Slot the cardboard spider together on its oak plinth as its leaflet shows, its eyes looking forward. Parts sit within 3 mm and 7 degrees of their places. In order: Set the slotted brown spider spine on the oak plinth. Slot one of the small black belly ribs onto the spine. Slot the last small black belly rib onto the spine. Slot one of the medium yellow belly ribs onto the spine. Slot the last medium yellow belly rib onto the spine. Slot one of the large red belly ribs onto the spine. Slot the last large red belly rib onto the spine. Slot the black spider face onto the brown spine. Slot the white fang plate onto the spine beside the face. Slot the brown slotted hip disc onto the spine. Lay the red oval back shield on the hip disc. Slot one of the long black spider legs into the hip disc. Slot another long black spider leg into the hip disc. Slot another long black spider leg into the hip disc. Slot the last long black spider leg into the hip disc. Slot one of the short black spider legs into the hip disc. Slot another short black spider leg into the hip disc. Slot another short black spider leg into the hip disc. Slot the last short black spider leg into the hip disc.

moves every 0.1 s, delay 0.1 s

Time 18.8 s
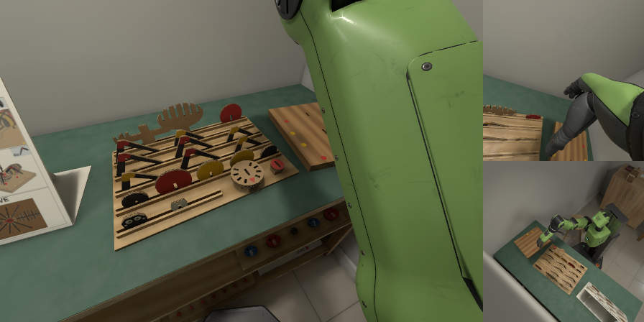C545 R494495366500600500493500600096t515488623i521606624m504606625r487607622e518500297 E496545

hold
R500499500
R500497500e500497500
R500493500e500494501
R500490500e500490501
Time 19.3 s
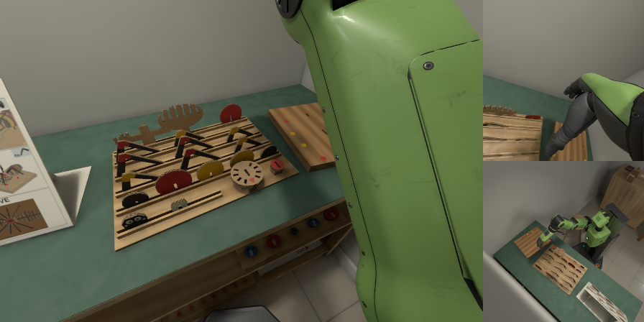C545 R494495366500600500493500600096t515488623i521606624m504606625r487607622e518501297 E496545

R500487500e500487500
R500483500e500483500
R499480500e500480500
R499478500e500477498
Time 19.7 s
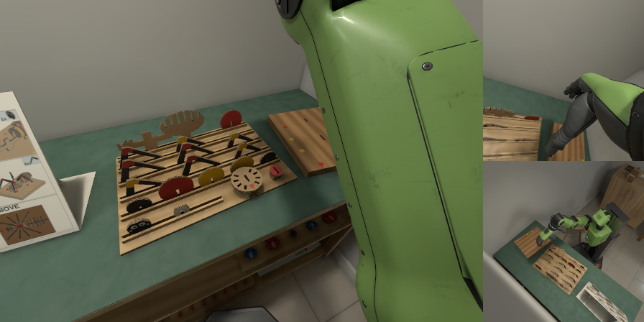C545 R494495366500600500493500600096t515488623i521606624m504606625r487607622e518501297 E496545

R499475500e500473495
R500472500e501471493
R500472500e501473495
R500474501e500476498
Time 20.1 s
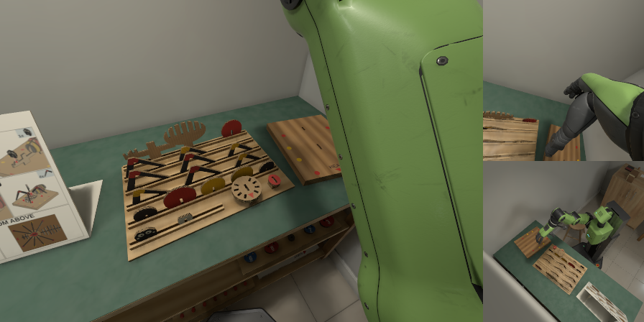C545 R494494366500600501493499600096t515488623i521606624m504606625r487607622e518500295 E496545

R500477501e500478500
R499477501e500478500
R499477501e500478500
R499475501e500477498
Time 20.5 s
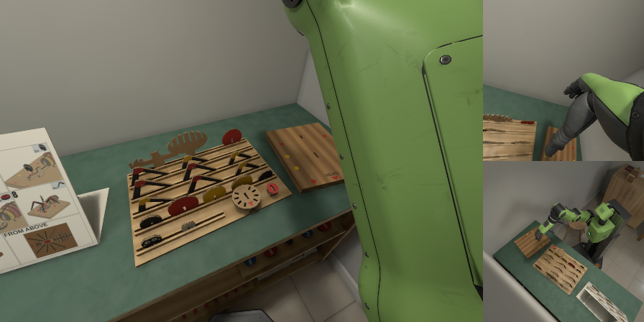C545 R494494365500600501493499600096t515488623i521606624m504606625r487607622e518500295 E496545

R500476501e500477499
R500476501e500477499
R500476501e500477499
R499477501e500478500
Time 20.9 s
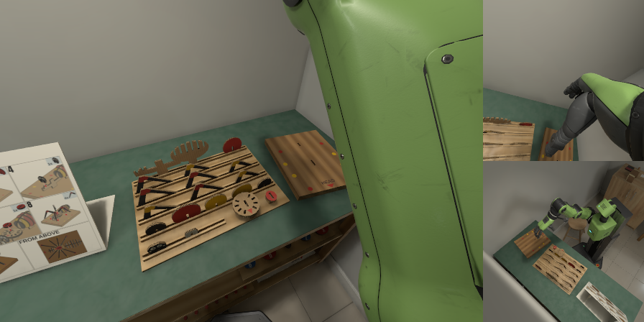C545 R494494366500600501493499600096t515488623i521606624m504606625r487607622e518499295 E496545

R499477501e500479500
R499476501e500478500
R500475500e500477499
R500475500e500477499
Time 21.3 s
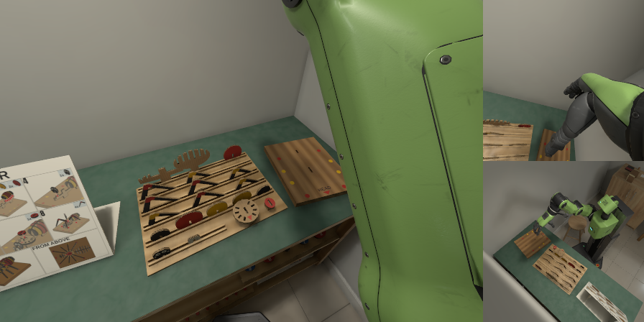C545 R494494366500600501493499600096t515488623i521606624m504606625r487607622e518499295 E496545

R500477501e500478500
R499477501e500478500
R499476501e500477499
R499476501e500477499
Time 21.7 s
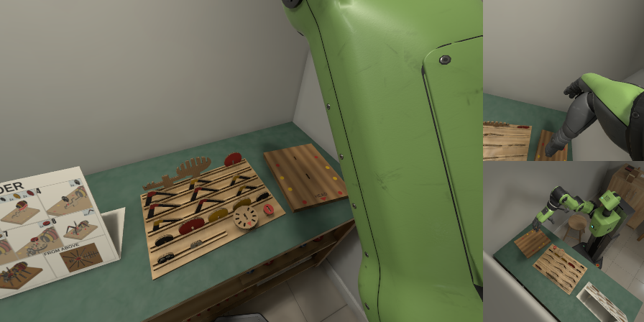C545 R494494366500600501493499600096t515488623i521606624m504606625r487607622e518500295 E496545

R500476500e500478500
R500477500e500478500
R500477501e500478500
R499476501e500477499
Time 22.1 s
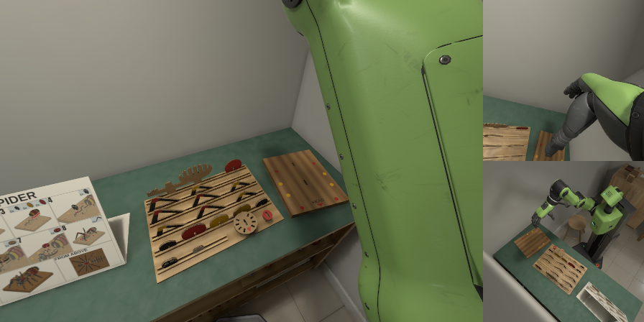C545 R494494365500600501493499600096t515488623i521606624m504606625r487607622e518500295 E496545

R499476501e500478499
R499476500e500477499
R500477501e500478500
R500476501e500477499
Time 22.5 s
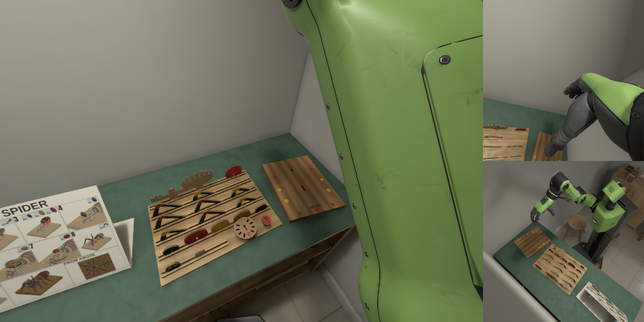C545 R494494366500600501493499600096t515488623i521606624m504606625r487607622e518500295 E496545

R500476501e500477499
R500476500e500478500
R499477500e500478500
R499477501e500478500
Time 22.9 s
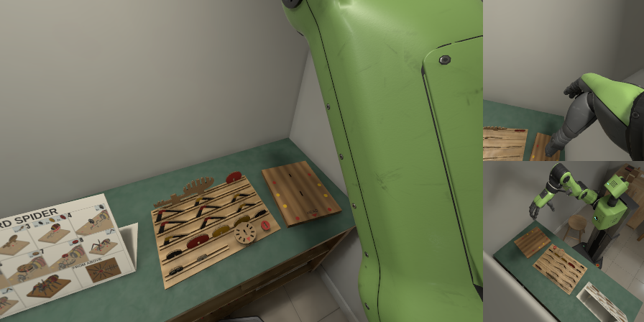C545 R494494366500600501493499600096t515488623i521606624m504606625r487607622e518500295 E496545

R499479501e500480502
R500481501e500484505
R500485501e500487505
R500489500e500490502
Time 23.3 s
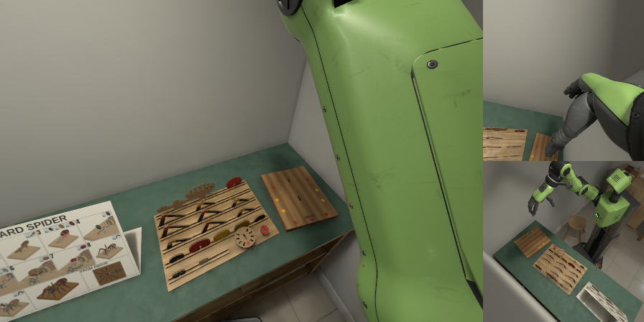C545 R494495366500600500493500600096t515488623i521606624m504606625r487607622e518501296 E496545

R500492499e500493500
R500494499e500495500
hold
hold
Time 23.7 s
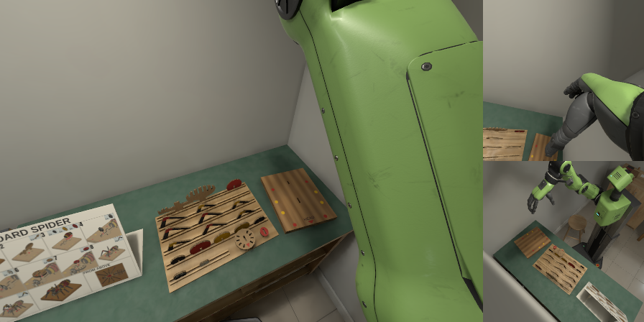C545 R494495366500600500493500600096t515488623i521606624m504606625r487607622e518500297 E496545

hold
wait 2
R505509511500501502500t500505501i500495501m500494500r500494500
R511519524500502504500t500512501i500488501m500488500r500488500
R517529533500503505500t500512501i500487501m500488500r500488500
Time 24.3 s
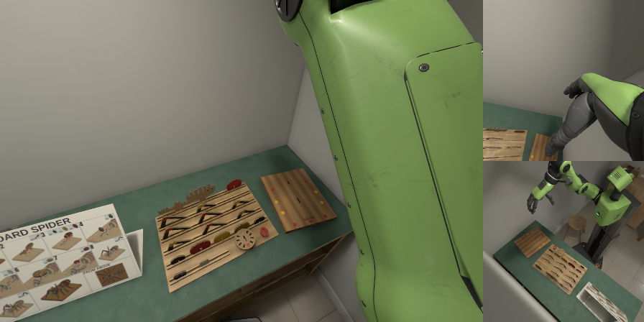C545 R495496368499600500493500600096t515489623i521604625m504605625r487605622e519502299 E496545

R520533536500504506500t500513500i500489500m500488500r500488500
R520536535500505506500t500508500m500493500r500494500
R520536531500505505500t500510500i500495500m500497500r500494500
R520537527500505504500t500503500i500498500m500497500r500497500
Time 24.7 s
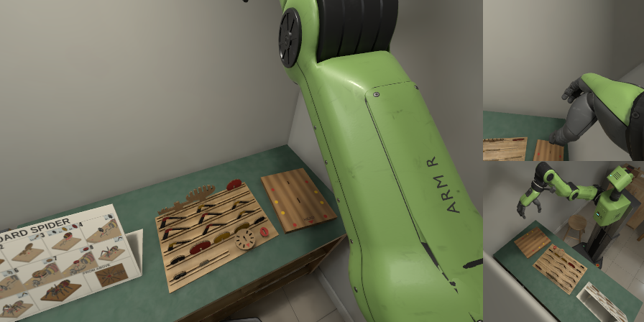C545 R502510382491600500499500600070t515505624i521589626m504590625r488590622e523515309 E496545

R522538525501506504500t500507500i500497500r500496500
R524540524501506504500t501520498i500489499m500493499
R524542523500506503500t500503500i500498500m500499500r500498500
R524542520500506502500t500494500i500501500m500498500
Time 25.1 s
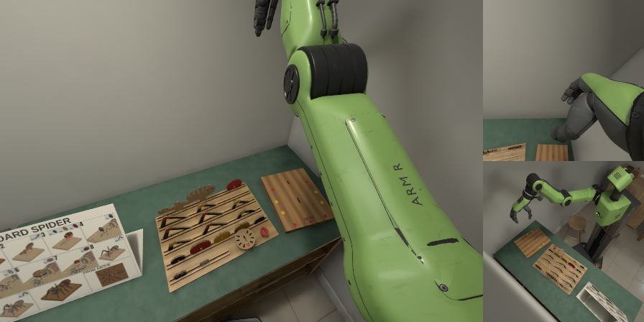C545 R512527393484599502508499600054t515515624i521583625m504586625r488586622e529532318 E496545

R524542516501506502500
R525543513501506502500m500499500
R526544511501506501500
R527544510501506500500
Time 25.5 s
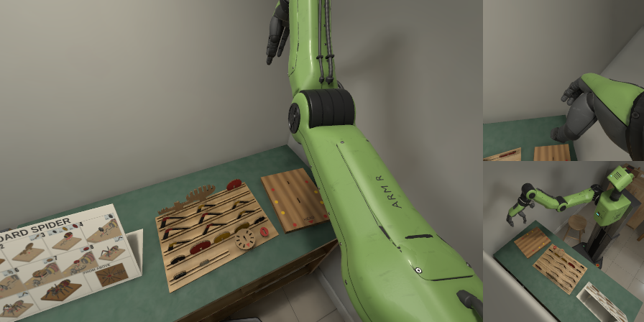C545 R522546401481598504517499599059t515510624i521584625m504584625r488585622e534549321 E496545

R527545507501506500500
R526545503501506500500
R526544500501506499500
R527544498501506499500
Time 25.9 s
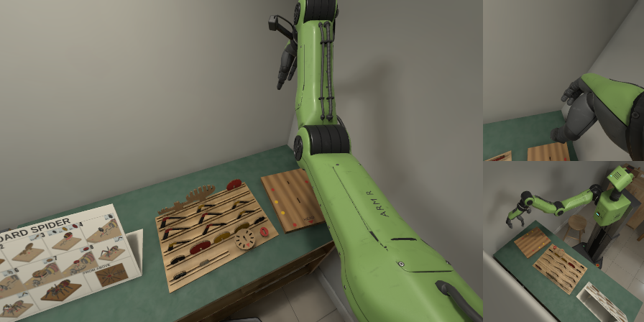C545 R533565404481598508525497597060t515510624i521584625m504584625r488585622e540567321 E496545

R527544496501506498500
R527544492500505497500
R526543490501505497500
R526543487501505497500
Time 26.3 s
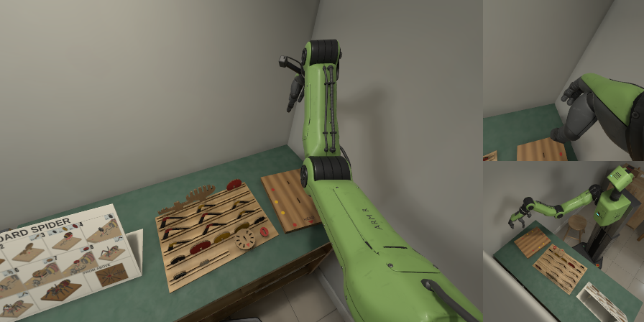C545 R545585402485598510533495594060t515510624i521584625m504584625r488585622e547585317 E496545

R526543483501504496500
R525541480501504495500
R524540478501503495500
R523539475501503495500
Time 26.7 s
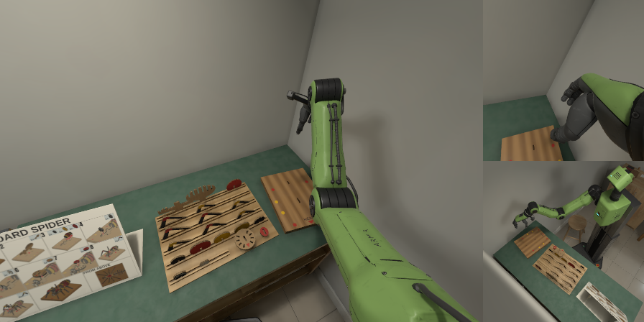C545 R556603395491599513539491592060t515510624i521584625m504584625r488585622e554602307 E496545

R522538472501502494500
R520535469501501494500
R519533467501501494500
R516530466501500494500
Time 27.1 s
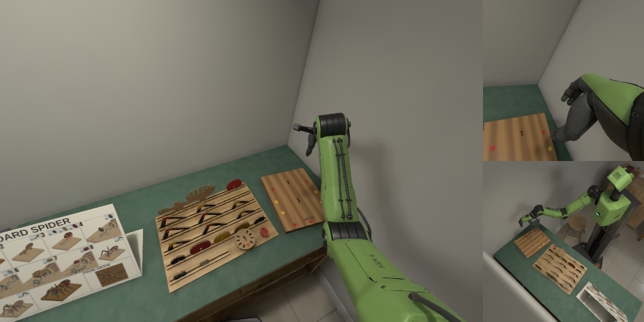C545 R566620384500599516541486590060t515510624i521584625m504584625r488585622e562616293 E496545

R512525467501499494500
R508519472500498495500
R505514479500499496500
R502508488500499498500
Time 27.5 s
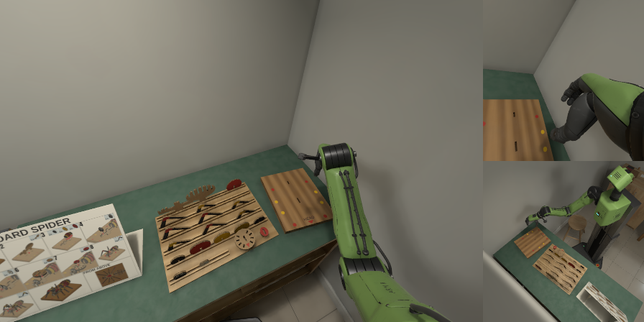C545 R572631370509598517539481590060t515510624i521584625m504584625r488585622e570626277 E496545

hold
hold
hold
hold
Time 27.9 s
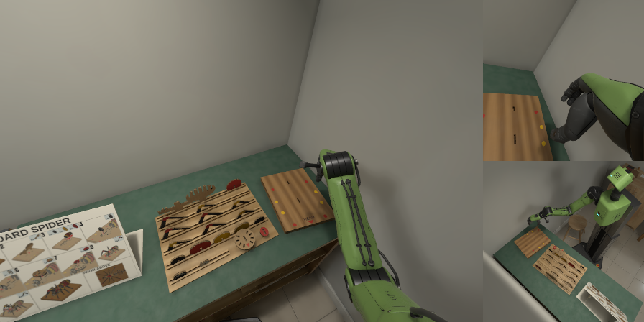C545 R573633367511598518538480590060t515510624i521584625m504584625r488585622e572627273 E496545

E500502
E498517
E496540
E493558
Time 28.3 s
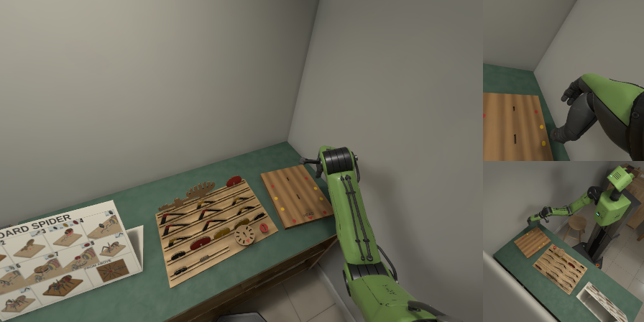C547 R573632367510598517537480591060t515510624i521584625m504584625r488585622e571626274 E495547

E494557
E496538
hold
hold
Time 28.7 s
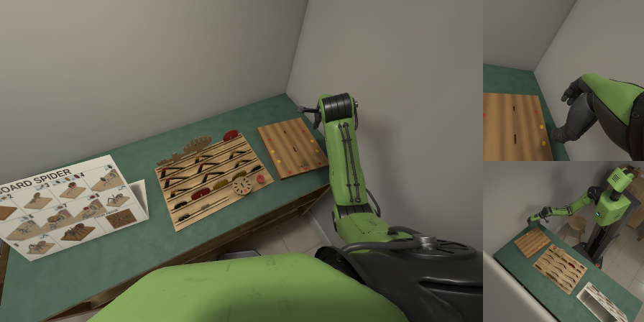C560 R569628372510598518535480591060t515510624i521584625m504584625r488585622e570622278 E494559

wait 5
Rt500496501i500504501m500502501r500497499
Rt500489501i501509501m501508501r500479493
Rt500483500i502516500m501516501r501462476
Rt500483498i502516498m502518499r502461453
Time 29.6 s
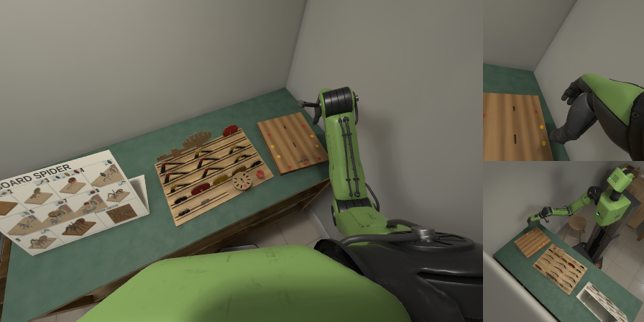C560 R569627372510598518535480591068t515505625i521589626m504587626r488578620e570622278 E494560

Ri502510498m502514499r503479457
Ri501505499m501507499r501493474
hold
Rr500500495
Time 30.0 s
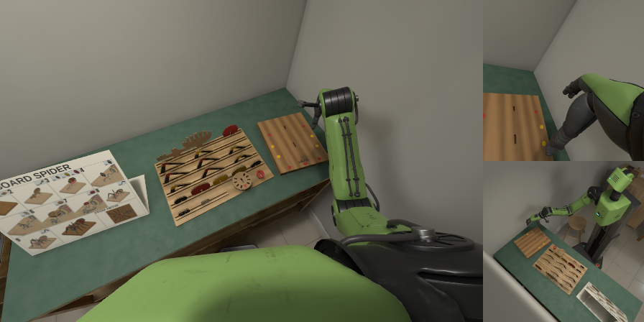C560 R569627372510598518535480591096t515488623i524605624m506606625r490541571e570622278 E494560

R504500498499501499500t500505501i500495501m500494500
R515499492497503497500t500511501i500488500m500488500
R525498485495506495500t500513501i500490500m500488500
R534496480493508494500t500513500i500494499m500488500
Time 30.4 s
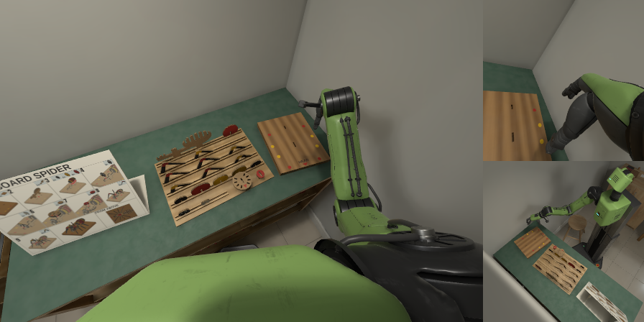C561 R572627370512598516536481591091t515493624i523598627m506600625r490540566e572621278 E494560

R538496477492509493500t500512500i500491499m500488500
R539495475492509492500t500513500i500489500m500488500
R539494474492509492500t500513500i500489500m500488500
R539494474491510492500t500511500i500488500m500488500
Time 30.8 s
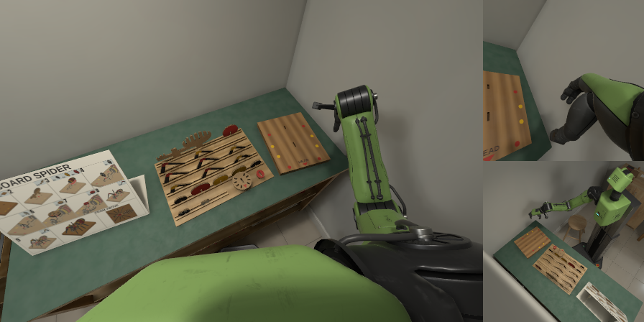C560 R588626360523597503546486588060t515509624i523585625m506584625r490540566e583617275 E494560

R537494475491510492500t500509500i500488500m500488500
R534494476492509492500t500509500i500488500m500488500
R529495479493508493500t500509500i500494500m500495500
R523495483495506494500t500503500i500494500m500495500
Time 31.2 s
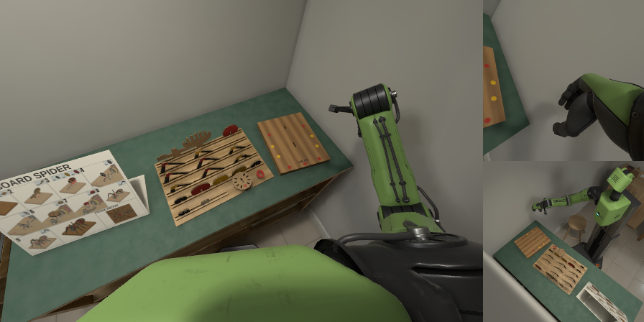C560 R604623349534593487557491582033t515522624i523570626m506569626r490540566e594611271 E494560

R517496488496504496500t500504500
R509498493498503498500t500504499i500497499m500497499r500500499
Rt500501500i500499500m500499500
Rt500504499i500498499m500498499
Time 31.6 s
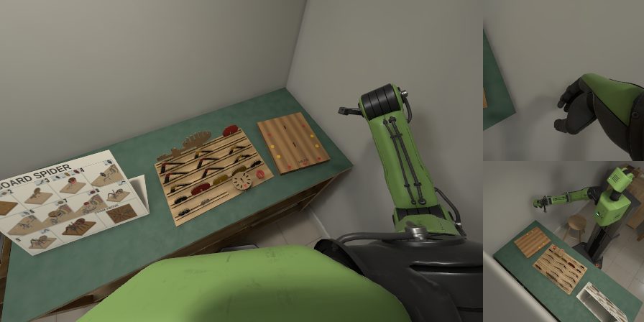C560 R611622343538590479562492578021t515528624i523564625m506565625r490541566e598607269 E494560

Rt501510498i500495499m500495499r500500498
Rt500500501i500501500m500501500r500500501 B500500501
Rt500497501i500502501m500502501 B499500508
B498500520
